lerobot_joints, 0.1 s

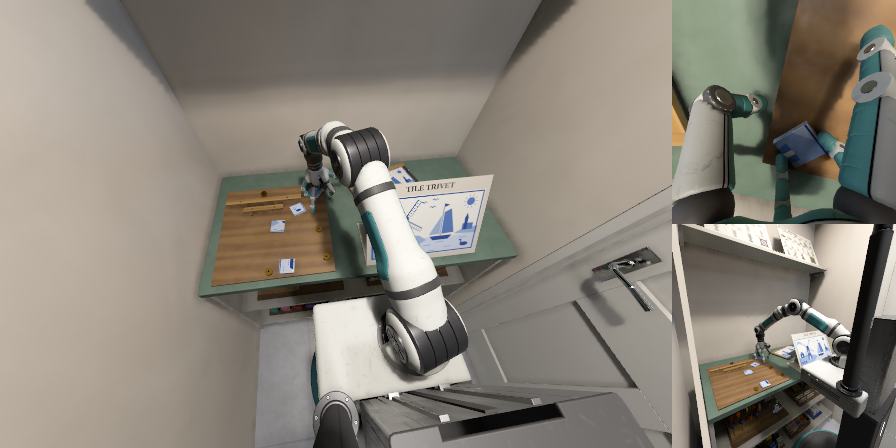R joints -15 55 70 -4 60 -32, 684 154 27, -7 -9 -99, 65 75 -11, 83, tips 0 -43 145, 107 -35 134, 33 40 146, -33 41 146, -107 -35 134. Torso joints 644. Base. Head -8 56. Camera 14 178 778, 55 -8 -83, -13 -99 0
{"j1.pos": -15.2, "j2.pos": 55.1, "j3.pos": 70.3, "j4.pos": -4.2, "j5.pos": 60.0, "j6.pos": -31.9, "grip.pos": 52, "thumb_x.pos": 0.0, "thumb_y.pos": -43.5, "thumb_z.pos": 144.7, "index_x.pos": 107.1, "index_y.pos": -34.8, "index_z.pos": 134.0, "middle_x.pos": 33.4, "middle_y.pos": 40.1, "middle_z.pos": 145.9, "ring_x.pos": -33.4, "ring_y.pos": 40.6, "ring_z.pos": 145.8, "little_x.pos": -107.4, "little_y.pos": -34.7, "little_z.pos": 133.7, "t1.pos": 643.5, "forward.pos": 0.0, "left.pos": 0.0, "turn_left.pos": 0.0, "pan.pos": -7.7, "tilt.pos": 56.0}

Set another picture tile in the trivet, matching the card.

{"j1.pos": -15.2, "j2.pos": 54.7, "j3.pos": 70.1, "j4.pos": -4.3, "j5.pos": 60.8, "j6.pos": -31.8, "grip.pos": 57, "thumb_x.pos": 0.0, "thumb_y.pos": -53.3, "thumb_z.pos": 146.4, "index_x.pos": 112.6, "index_y.pos": -36.4, "index_z.pos": 128.7, "middle_x.pos": 30.7, "middle_y.pos": 43.5, "middle_z.pos": 146.1, "ring_x.pos": -30.7, "ring_y.pos": 42.9, "ring_z.pos": 146.1, "little_x.pos": -113.0, "little_y.pos": -36.6, "little_z.pos": 128.8, "t1.pos": 643.5, "forward.pos": -0.1, "left.pos": 0.0, "turn_left.pos": 0.0, "pan.pos": -7.8, "tilt.pos": 56.0}
